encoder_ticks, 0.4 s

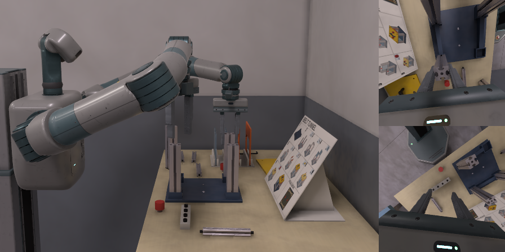R joints 116 30 -81 111 -61 101 -51, 474 -98 278, 0 0 -100, 68 73 0, 64. L joints 118 35 -113 88 112 -86 -43, 654 236 170, -1 1 -100, -100 0 1, 40. Torso joints 553. Base. Camera 519 -1511 580, -1 98 -20, 100 1 0
3363,2387,1123,3316,1352,3193,1467,64,3386,2448,767,3051,3325,1072,1563,40,553,0,0,2048

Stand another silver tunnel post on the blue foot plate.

3363,2387,1123,3317,1352,3193,1468,64,3386,2449,769,3051,3326,1070,1563,30,553,0,0,2048
